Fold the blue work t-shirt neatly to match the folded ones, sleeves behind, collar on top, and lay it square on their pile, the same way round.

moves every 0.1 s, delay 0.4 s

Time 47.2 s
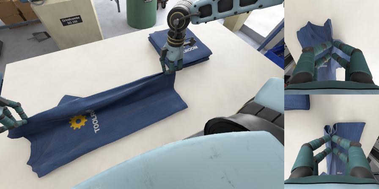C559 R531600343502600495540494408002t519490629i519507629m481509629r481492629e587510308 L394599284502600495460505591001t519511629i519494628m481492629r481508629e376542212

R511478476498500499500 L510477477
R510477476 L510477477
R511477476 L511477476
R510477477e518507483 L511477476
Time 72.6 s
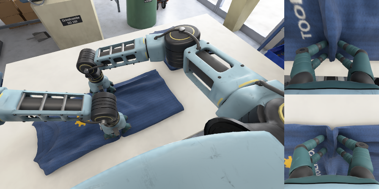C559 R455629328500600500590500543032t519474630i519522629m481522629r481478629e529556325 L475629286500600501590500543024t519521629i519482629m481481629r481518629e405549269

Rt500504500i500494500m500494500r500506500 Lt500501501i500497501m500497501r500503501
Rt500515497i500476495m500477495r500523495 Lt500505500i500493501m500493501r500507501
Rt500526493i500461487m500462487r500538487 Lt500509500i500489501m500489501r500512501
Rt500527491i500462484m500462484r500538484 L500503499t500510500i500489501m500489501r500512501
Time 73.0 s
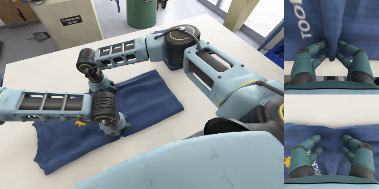C559 R455629328500600500590500543054t519465631i519535631m481535631r481466631e529556325 L475629286500600501590500543024t519521630i519481630m481481630r481518630e405549269

Rt500515496i500480492m500479492r500521492 Lt500508501i500490501m500489501r500511501
Rt500505501i500495501m500491499r500508499 Lt500506501i500491501m500491501r500509501
Rt500502502i500499502m500495501r500504501 Li500492501m500492501r500508501
Rt500500501i500501502m500498501r500502501
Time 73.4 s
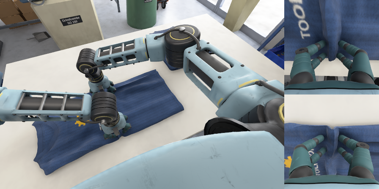C559 R455629328500600500590500543022t519479629i519516628m481517628r481484628e529556325 L475629286500600501590500543032t519525630i519477630m481477630r481523630e405549269

Rt500499501i500502502m500499501r500501501 Lt500497500i500505500m500505500r500495500
Rt500493502i500509503m500506502r500493502 Lt500487497i500519496m500519496r500481496
Rt500487502i500516503m500514502r500485502 Lt500479494i500532490m500532490r500468490
Rt500486501i500517502m500516502r500483502 Lt500478493i500533487m500533487r500468487
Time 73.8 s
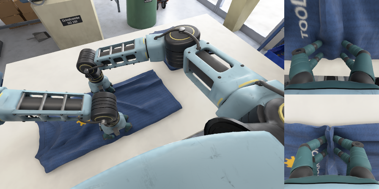C559 R455629328500600500590500543007t519486629i519509627m481511628r481489628e529556325 L475628286500600501590500543048t519532631i519468631m481469631r481532631e405549269

Rt500488501i500516501m500516501r500485501 Lt500488497i500517494m500517494r500483494
Rt500491501i500513501m500513501r500488501 Lt500497501i500503501m500506500r500494500
Ri500511501m500510501r500490501 Lt500499502i500499503m500502502r500497502
Rm500507501 Lt500501502i500497503m500500502r500500502
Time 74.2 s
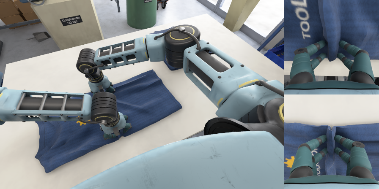C559 R455629328500600500590500543020t519481630i519516630m481516630r481483630e529556325 L475629286500600501590500543022t519521628i519483628m481483628r481517628e405549269

Rt500504499i500494499m500494499r500506499 Lt500502501i500496502m500498501r500501501
Rt500516496i500474494m500475494r500525494 Lt500506502i500491503m500493502r500507502
Rt500527491i500460484m500460484r500540484 Lt500511502i500485503m500486502r500513502
Rt500527490i500461481m500461481r500539481 Lt500512502i500484503m500485503r500514503
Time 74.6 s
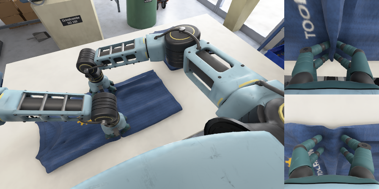C559 R455629328500600500590500543046t519469631i519531631m481531631r481469631e529555325 L475629286500600501590500543006t519514628i519492627m481490627r481512628e405549269

R500501499t500515495i500479490m500479490r500521490 Lt500511501i500485502m500486502r500514502
Rt500507500i500490498m500488497r500511497 Lt500509501i500488501m500488501r500512501
Rt500503501i500496500m500494499r500505500 Li500490501m500490501r500510501
Rt500501501i500499501m500497500r500503501 Lt500504501i500492501m500492501r500508501
